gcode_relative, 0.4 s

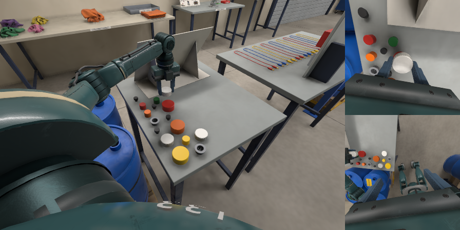R 414 46 478, 0 0 -100, 0 -100 0, 110. L 522 450 82, -1 -1 -100, 90 -43 0, 49. Base. Head 40 44. Camera 92 53 493, 55 46 -69, 64 -77 0

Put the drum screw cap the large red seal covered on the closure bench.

T2 G91 G1 X53.7 Y-7.5 Z-44.0 A-0.1 B0.2 C-3.8 S38.9
